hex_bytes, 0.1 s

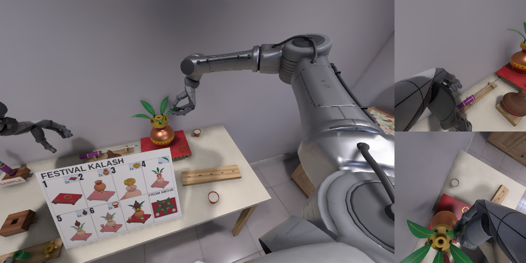R -108 406 603, -83 55 -11, 56 83 -1, 0, tips 17 42 133, 25 57 135, 6 57 134, -12 52 131. L -589 473 455, 39 92 -5, 7 -8 -99, 79, tips 11 -3 134, 25 -98 136, 6 -99 135, -12 -99 131. Base. Head -26 42. Camera 1398, 0 67 74, 100 0 0

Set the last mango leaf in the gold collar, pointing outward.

80280C8057FE8077F5FFF80D7C081A8088328107F88248138008008008008008008008008003CB800800800800800800800800800800800800800800800800800
